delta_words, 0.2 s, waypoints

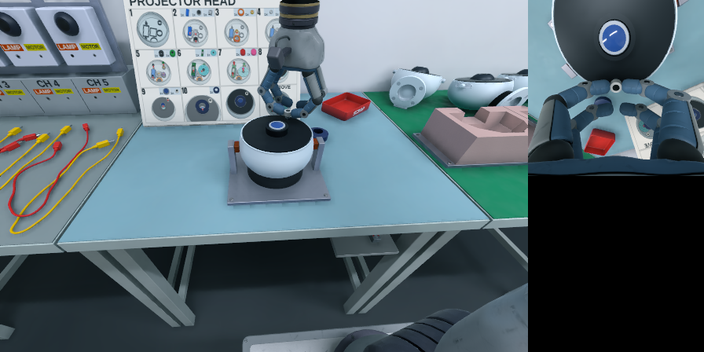R 56 202 409, 2 100 3, -89 0 45, 13, tips 18 -14 130, 18 15 130, -18 12 130, -18 -12 130. Base. Head -4 43. Camera 1071, 0 68 73, 100 0 0

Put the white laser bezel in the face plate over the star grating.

R down 4 close 2t500500500i500499500m500500500r500500500 B500500500 E499500
